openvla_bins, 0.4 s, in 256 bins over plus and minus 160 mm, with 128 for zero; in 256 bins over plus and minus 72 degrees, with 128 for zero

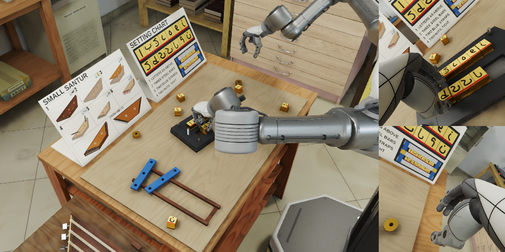R 269 -326 1597, 1 71 70, -68 -51 53, 40, tips 14 23 134, 26 79 135, 7 79 135, -11 43 71. L 61 -1 1382, 1 71 70, 67 52 -53, 20, tips 16 -32 134, 25 -69 135, 7 -69 135, -11 -47 60. Base. Camera 1843, 0 -72 -70

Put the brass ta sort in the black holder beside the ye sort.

128 128 128 128 128 128 100 128 128 128 128 128 128 128 128 128 128 128 128 128 131 131 128 128 128 14 127 127 128 128 128 128 128 128 128 128 128 128 128 128 128
